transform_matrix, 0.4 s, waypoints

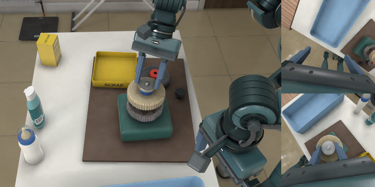R 534 -112 184, 37 36 -85, 70 -71 1, 43. L 543 198 253, 0 0 -100, 0 -100 0, 110. Base. Camera 813 379 804, -30 -57 -76, -91 42 5
right matrix: 0.607 0.701 0.375 0.534 0.601 -0.713 0.361 -0.112 0.521 0.006 -0.854 0.184; gripper: 0.043
left matrix: 1.000 0.001 0.000 0.543 0.001 -1.000 0.000 0.198 0.000 0.000 -1.000 0.253; gripper: 0.110
base: 0.000 0.000 0.000

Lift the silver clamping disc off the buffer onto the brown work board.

right matrix: 0.576 0.735 0.357 0.549 0.630 -0.677 0.379 -0.140 0.521 0.007 -0.854 0.213; gripper: 0.039
